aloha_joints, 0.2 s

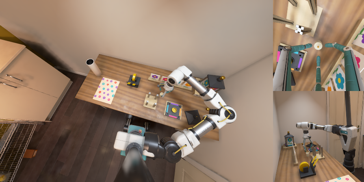R joints 106 54 -87 109 -83 97 -110, 486 -188 929, 0 0 -100, 97 -26 0, 56, tips 0 -34 200, 30 17 200, -30 17 200. Torso joints 248. Base. Camera 148 2 1745, 35 7 -93, 19 -98 -1
[1.851, 0.937, -1.525, 1.896, -1.443, 1.698, -1.912, 0.32, 0.000, -0.034, 0.200, 0.030, 0.017, 0.200, -0.030, 0.017, 0.200, 0.248, 0.000, 0.000, 0.000]

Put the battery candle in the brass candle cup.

[1.825, 0.938, -1.535, 1.907, -1.466, 1.673, -1.906, 0.24, 0.000, -0.027, 0.199, 0.021, 0.012, 0.198, -0.020, 0.012, 0.198, 0.248, 0.000, 0.000, 0.000]
